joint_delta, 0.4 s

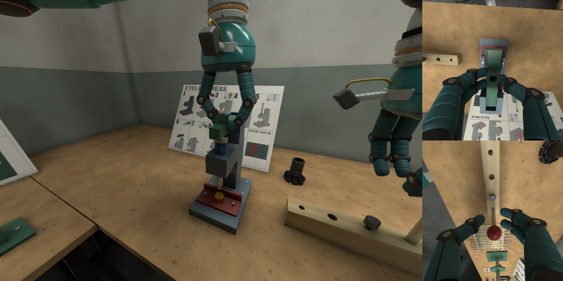R joints 110 69 -95 121 93 -83 89, 408 -219 158, -5 -19 -98, 97 -25 0, 26, tips 0 -22 145, 12 21 147, -12 22 147. L joints 101 44 -65 102 90 -95 -25, 459 41 209, 0 -2 -100, 25 97 -2, 14, tips 0 16 145, 12 -15 146, -12 -15 146. Torso joints 432. Base. Head 11 23. Camera 194 18 281, 90 17 -39, 19 -98 0

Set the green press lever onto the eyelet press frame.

R500500500500500500500501t500500500i500500500 L502497500490499500494486t500478489i500520491m500519492 B500500500
